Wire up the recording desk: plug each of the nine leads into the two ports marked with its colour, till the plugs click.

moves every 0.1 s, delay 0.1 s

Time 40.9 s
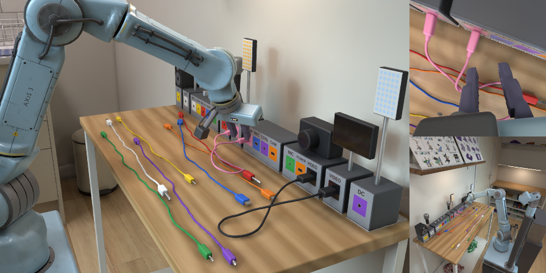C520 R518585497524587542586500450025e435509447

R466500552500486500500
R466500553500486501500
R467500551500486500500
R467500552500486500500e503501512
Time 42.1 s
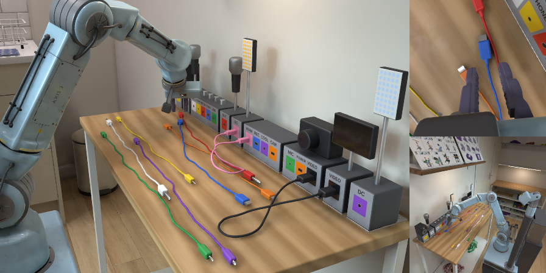C520 R480590561497588547600500506025e443514471

hold
hold
R502513505501502500500
R503524510502503500500
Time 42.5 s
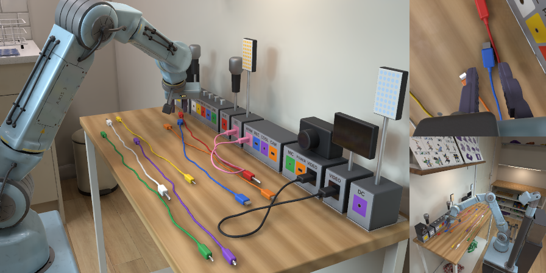C520 R480592562497588548600500506025e444515472

R503523509502502500500
R501513502501501500475
R500506500
hold
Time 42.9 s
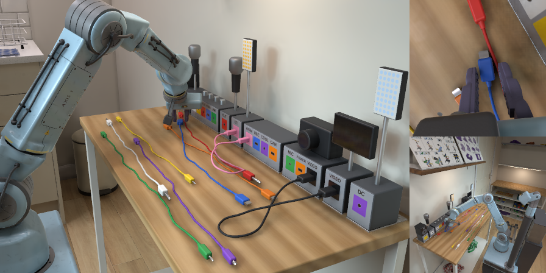C520 R481599564498587549600500504018e447518474

hold
hold
hold
R500500499
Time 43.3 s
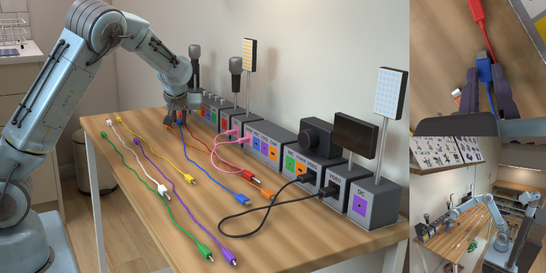C520 R481599564498587549600500504016e447518474

R500499493
R500497487
R500491487
R500484491500501500500
